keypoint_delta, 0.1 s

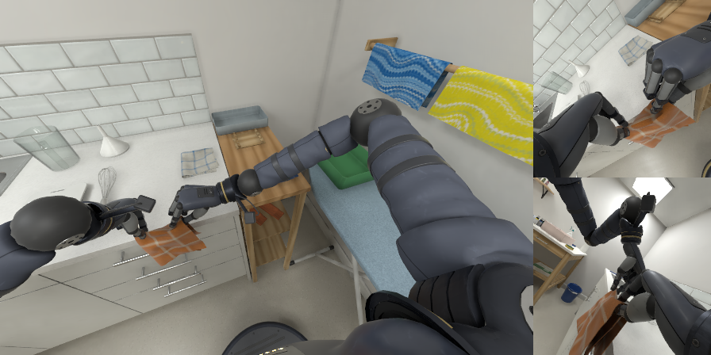R -235 430 253, -67 71 -24, -67 -71 -23, 0, tips 15 38 125, 17 52 126, 7 45 63, -10 43 56, -22 42 51. L -308 425 230, 2 100 -4, 34 -4 -94, 0, tips 13 -37 125, 17 -52 126, 6 -45 63, -10 -43 56, -22 -42 51. Base. Head -20 46. Camera 1431, 0 72 70, 100 0 0

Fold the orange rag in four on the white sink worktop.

R497502509503503501497497499t503527488i505474488m500500501r500500500l500500500 L497502509t505473489i505524489m500500500r500500500l500500500
